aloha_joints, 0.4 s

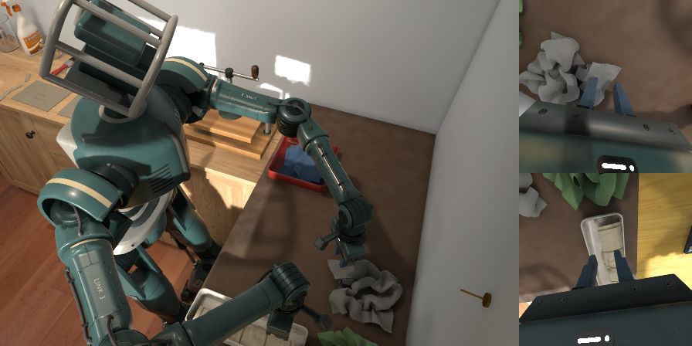R joints 89 46 -94 98 -91 86 52, 476 -214 134, -1 0 -100, 1 -100 0, 31. L joints 85 5 -101 53 92 -78 80, 571 36 75, 0 1 -100, -53 85 1, 29. Torso joints 439. Base. Camera 529 -540 1017, -21 63 -75, 95 33 1
[1.487, 0.093, -1.764, 0.929, 1.614, -1.368, 1.398, 0.26, 1.550, 0.803, -1.644, 1.717, -1.593, 1.495, 0.903, 0.28, 0.439, 0.000, 0.000, 0.000]

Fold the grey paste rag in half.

[1.508, 0.099, -1.757, 0.946, 1.623, -1.387, 1.404, 0.26, 1.572, 0.803, -1.636, 1.717, -1.574, 1.515, 0.902, 0.28, 0.392, 0.000, 0.000, 0.000]
